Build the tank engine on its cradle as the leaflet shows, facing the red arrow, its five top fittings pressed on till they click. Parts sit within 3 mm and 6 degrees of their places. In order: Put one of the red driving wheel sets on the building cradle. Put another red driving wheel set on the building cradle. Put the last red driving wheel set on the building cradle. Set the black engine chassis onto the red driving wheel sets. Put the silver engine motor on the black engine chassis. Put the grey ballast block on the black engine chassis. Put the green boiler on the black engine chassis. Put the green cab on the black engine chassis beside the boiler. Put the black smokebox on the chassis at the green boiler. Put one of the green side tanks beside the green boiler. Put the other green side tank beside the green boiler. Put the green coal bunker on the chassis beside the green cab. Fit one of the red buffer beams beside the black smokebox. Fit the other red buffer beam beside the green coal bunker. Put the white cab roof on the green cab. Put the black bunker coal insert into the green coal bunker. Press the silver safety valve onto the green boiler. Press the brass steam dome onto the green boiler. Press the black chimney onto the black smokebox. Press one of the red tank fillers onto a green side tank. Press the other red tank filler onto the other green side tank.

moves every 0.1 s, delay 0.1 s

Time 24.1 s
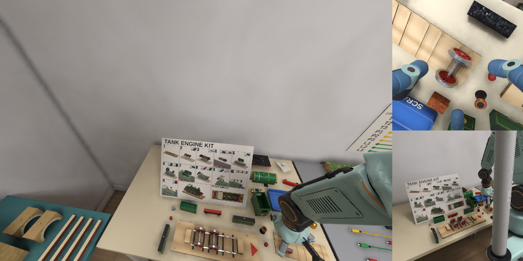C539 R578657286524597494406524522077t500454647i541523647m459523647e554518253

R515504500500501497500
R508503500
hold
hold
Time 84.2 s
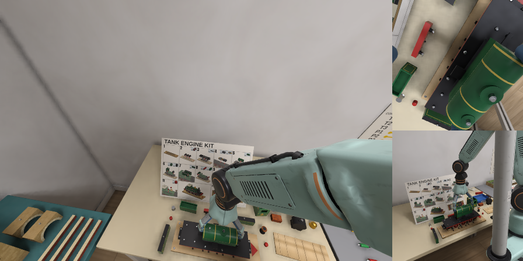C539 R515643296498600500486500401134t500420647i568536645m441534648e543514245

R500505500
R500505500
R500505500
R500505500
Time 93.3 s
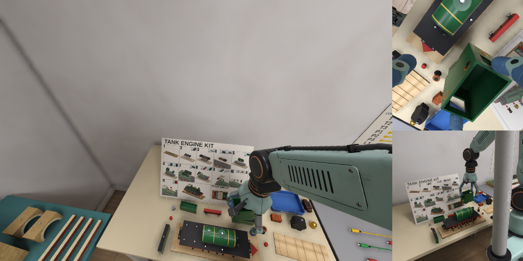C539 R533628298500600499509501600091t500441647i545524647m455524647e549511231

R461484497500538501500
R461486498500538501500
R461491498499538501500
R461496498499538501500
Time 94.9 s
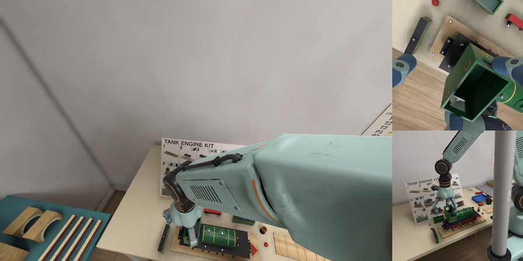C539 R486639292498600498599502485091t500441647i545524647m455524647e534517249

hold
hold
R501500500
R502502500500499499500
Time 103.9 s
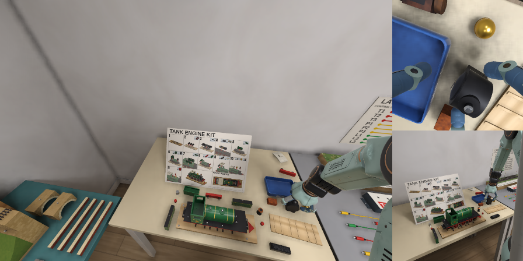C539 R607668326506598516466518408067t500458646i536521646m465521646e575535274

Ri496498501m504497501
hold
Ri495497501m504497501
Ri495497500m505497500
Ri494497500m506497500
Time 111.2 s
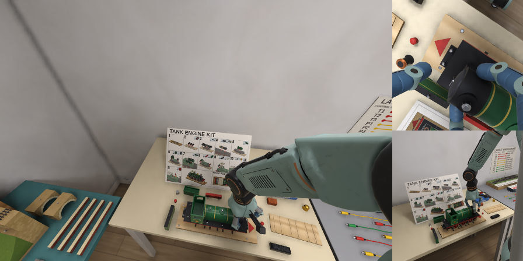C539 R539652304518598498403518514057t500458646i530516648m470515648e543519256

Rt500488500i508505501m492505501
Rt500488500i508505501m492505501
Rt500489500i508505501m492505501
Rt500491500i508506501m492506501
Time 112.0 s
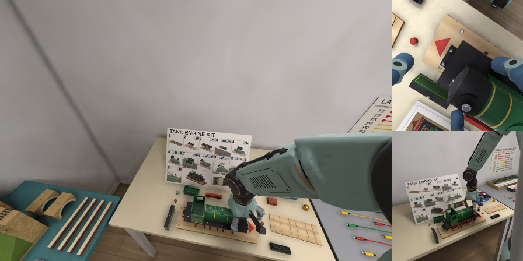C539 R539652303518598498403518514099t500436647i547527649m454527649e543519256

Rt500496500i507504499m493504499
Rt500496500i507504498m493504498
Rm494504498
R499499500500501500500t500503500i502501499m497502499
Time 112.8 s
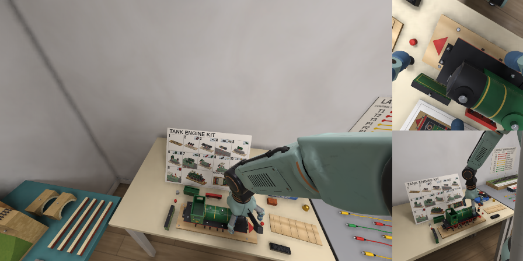C539 R537649304517598498404517522116t500434647i557533647m443533647e543518254

R473475503505530501500
R469477503505534502500
R468481504505535502500
R468486504505536502500
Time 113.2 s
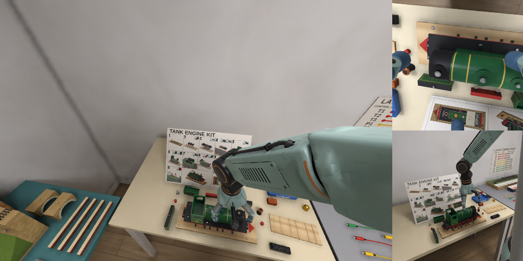C539 R525638305515599498422513562116t500434647i557533647m443533647e543515248

R469493503504536502500
R469499503504535502500
R468501504504536502500
R468502504504536502500
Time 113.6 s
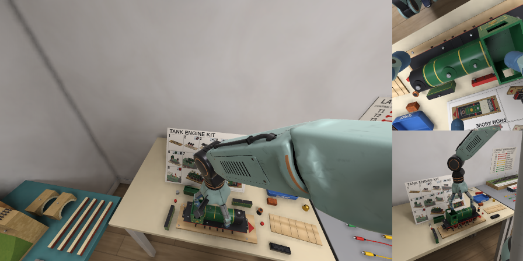C539 R509634306512599498472505596116t500434647i557533647m443533647e538517251

R468502503504536502500
R468502503504536503500
R468502503503536503500
R469503503503536502500
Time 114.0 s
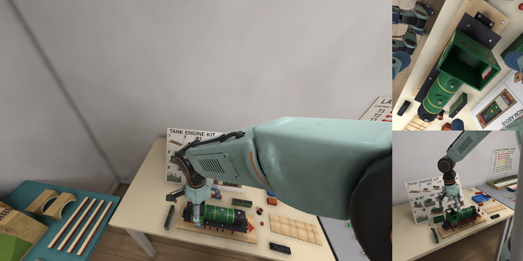C539 R496635307509600498520500598116t500434647i557533647m443533647e534519254

R468503504503536502500
R468503503502536502500
R469504503502535502500
R469507503502535502500
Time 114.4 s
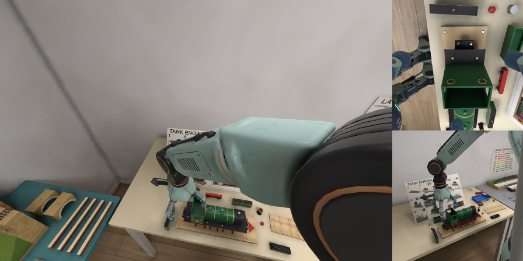C539 R482636309506600498569498573116t500434647i557533647m443533647e527522258

R469518503501535502500
R471530503501532502500
R474536503501529502500
R477536503501526502500
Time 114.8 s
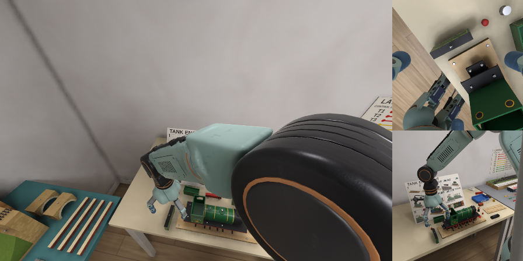C539 R467646310503600498597498524116t500434647i557533647m443533647e515530266

R481533502501522502500
R485527501501517502500
R489520501501512501500
R493514501500508501500
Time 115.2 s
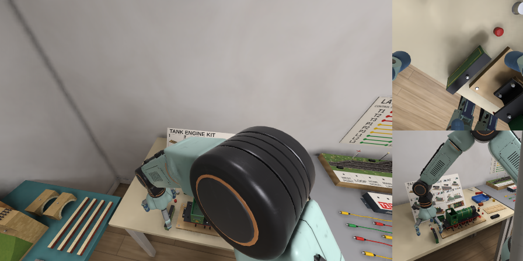C539 R459660310500600498600500492116t500434647i557533647m443533647e508538271

R497507500
hold
hold
hold
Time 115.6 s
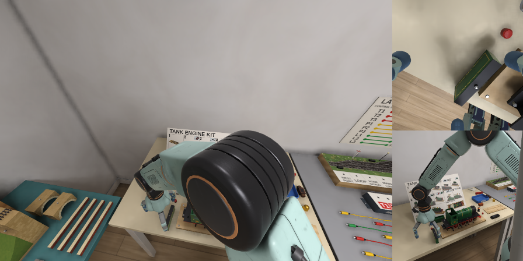C539 R458662311499600498599500488116t500434647i557533647m443533647e507539271

R501505500501500500500
R502510499
R502512499500500499500
R501512499
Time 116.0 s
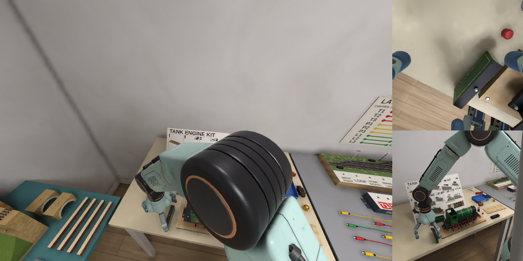C539 R459665310500600499599500487116t500434647i557533647m443533647e506540272

R500510500
R500507500
hold
hold
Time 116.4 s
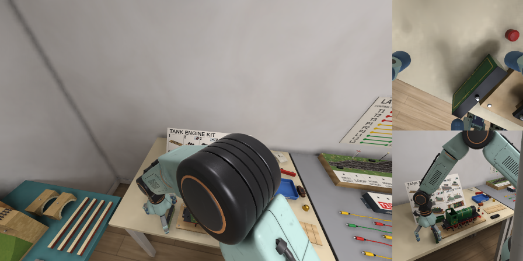C539 R459669310500600498599500488116t500434647i557533647m443533647e505542273

hold
Ri491495501m509495501
hold
Ri492495501m508495501
Ri493496500m507496500
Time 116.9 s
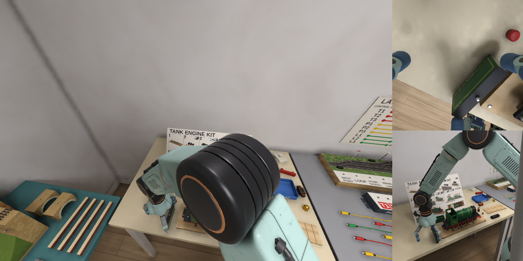C539 R459669310500600499599500488107t500434647i551529647m448529648e505542273

Ri491496500m509496500
hold
Ri492498501m508498501
hold
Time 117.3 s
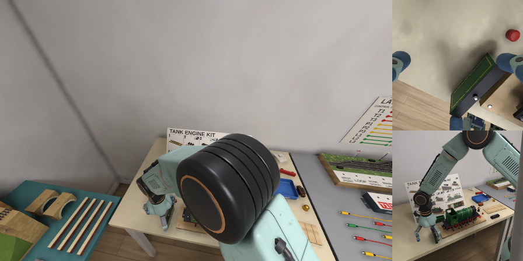C539 R459669310500600499599500488105t500434647i551527648m449527648e505542273

hold
R502492500500495500500
R504483499501489500500
R508474498501481500500
R511469497501473500500
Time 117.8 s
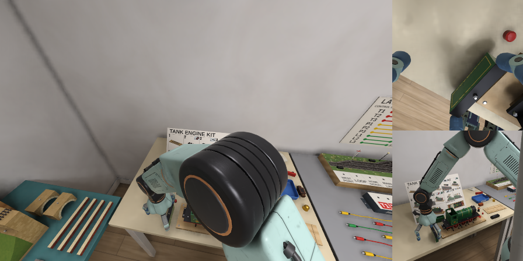C539 R460664310500600499600500500105t500434647i551527648m449527648e509537270

R514465497502467500500
R515462497502464499500
R515461497502462498500
R515463497502462498500
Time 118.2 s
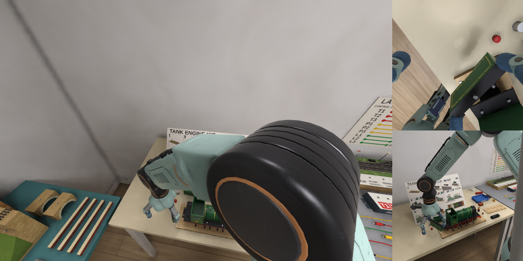C539 R465650309500600502591499542105t500434647i551527648m449527648e515529265

R515467497501462498500
R515471497501462497500
R515476497502463497500
R515480497502463497500
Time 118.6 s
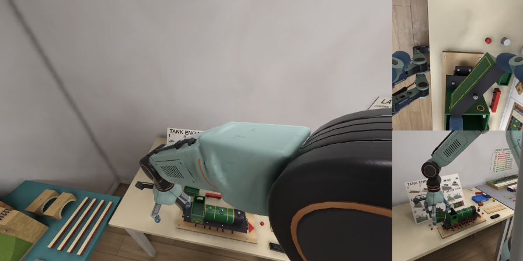C539 R473634308500600506546495589105t500434647i551527648m449527648e527520254

R515485497501462497500
R515490497501462496500
R515495497502462496500
R515497497502462496500
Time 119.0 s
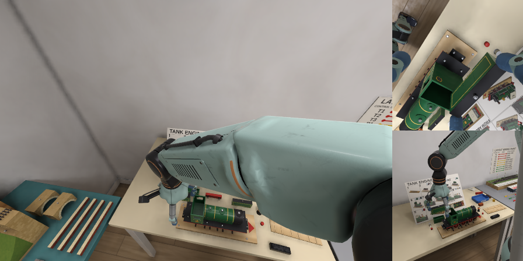C539 R479628306501600509490492599105t500434647i551527648m449527648e532517249

R515497497501462495500
R515498497501463495500
R515498497502463495500
R515498497502463495500
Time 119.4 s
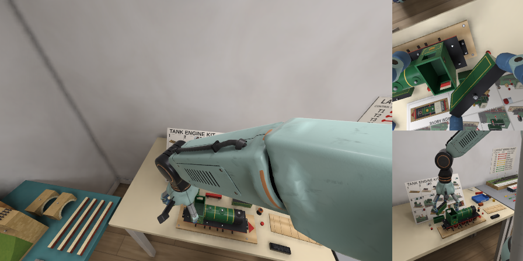C539 R486627305501599512437492577105t500434647i551527648m449527648e537515245

R515498496501462495500
R515497497501463494500
R515498497502463494500
R515498497502463494500
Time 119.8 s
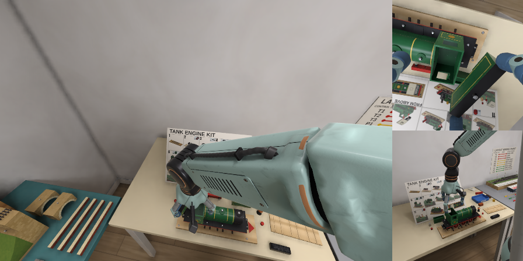C539 R493626304501599515405497530105t500434647i551527648m449527648e541513241

R515498496501463493500
R515498497501463493500
R515498497502463492500
R515498497502463492500
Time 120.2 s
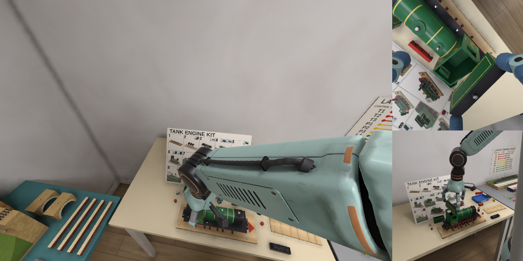C539 R499625303501599517402505480105t500434647i551527648m449527648e544512238

R515498497501463492500
R515499497501463492500
R515501497502463492500
R515503496502464491500
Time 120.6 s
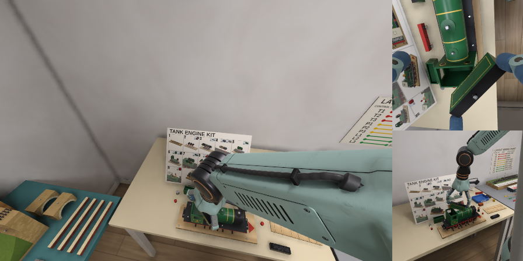C539 R506624302502598521435517426105t500434647i551527648m449527648e549511232

R514506497501466491500
R512511498501469492500
R510522498501476494500
R507530498500483495500
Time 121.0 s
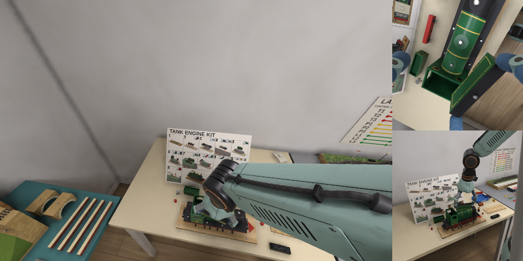C539 R512629301502597524480524405105t500434647i551527648m449527648e549511232

R503532500500491497500
R501531500501497499500
R500525500
R500516500500500500500
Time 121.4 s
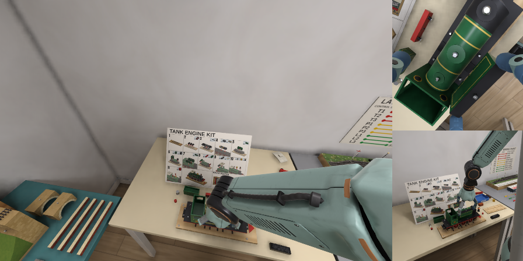C539 R514643300503597525493525403105t500434647i551527648m449527648e543513241

R500508499
hold
hold
hold
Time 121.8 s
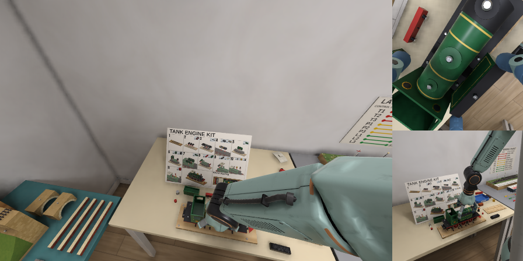C539 R513646300503597525493525403105t500434647i551527648m449527648e542514243

R500500501
R499502503
R499503504
R499503504501500500500
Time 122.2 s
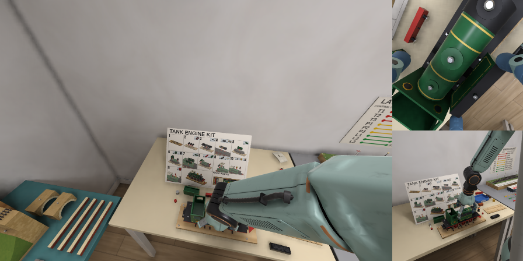C539 R513646301503597525492525403105t500434647i551527648m449527648e542514245

R499503503
R499503502
R499504502
R499505501
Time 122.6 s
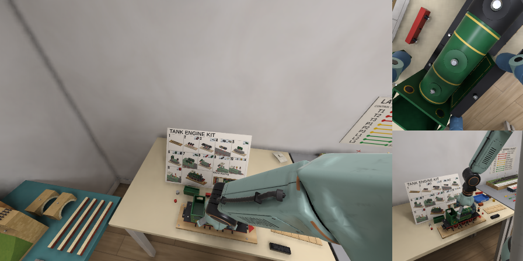C539 R513648302503597525492525404105t500434647i551527648m449527648e541515246

R500505500
R500504500
R500504500
R500503500
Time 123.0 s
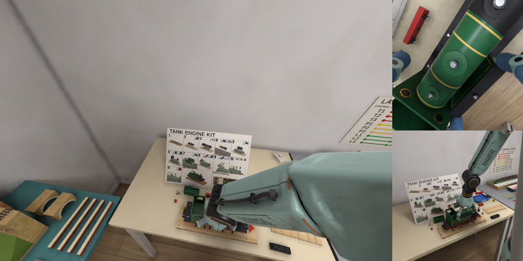C539 R513650302503597525492526404105t500434647i551527648m449527648e540516248

hold
hold
Ri506504500m494504500
Ri509505499m491505499
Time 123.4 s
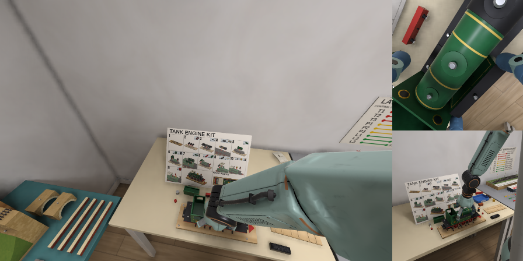C539 R513650302503597525492525404106t500434647i551527648m448528648e539516249

hold
Ri507505499m493504499
Ri502503499m498502499
Ri499502499m501501499
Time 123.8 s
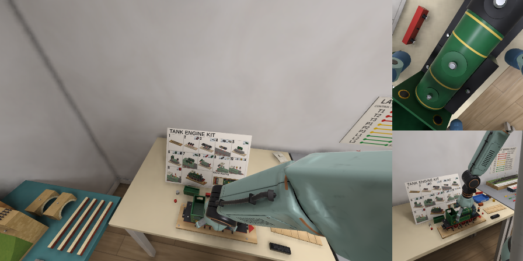C539 R513650302503597525492526404119t500434647i560533647m440533647e539516249

hold
Ri499500500m501501500
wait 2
R500495500
R500490500
R500489500
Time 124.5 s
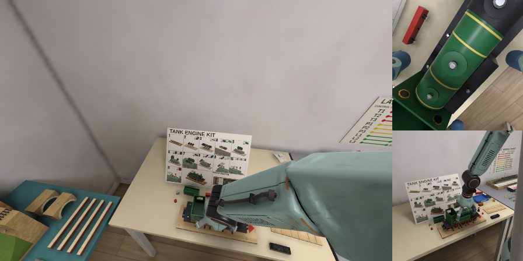C539 R513649302503597525492526404118t500434647i558534647m441534647e541515247

R500490500
R500494500
hold
hold
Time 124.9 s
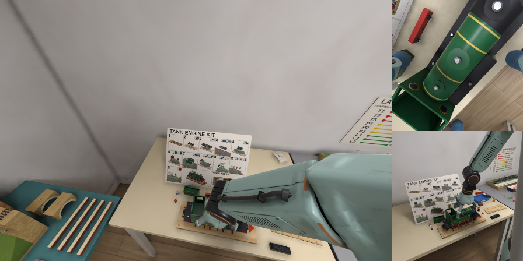C539 R513645302503597525492526404118t500434647i558534647m441534647e542514244

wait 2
Rt500512502
hold
Rt500512501
Rt500512501
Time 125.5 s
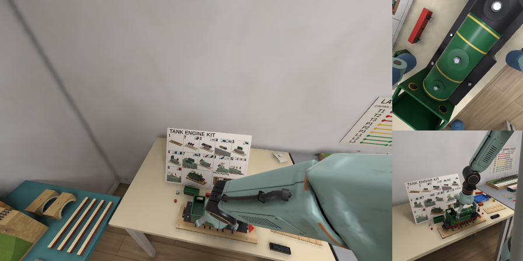C539 R513645302503597525492526404111t500444649i558534647m441534647e542514244

Rt500512500
Rt500512500
Rt500512499
Rt500512499
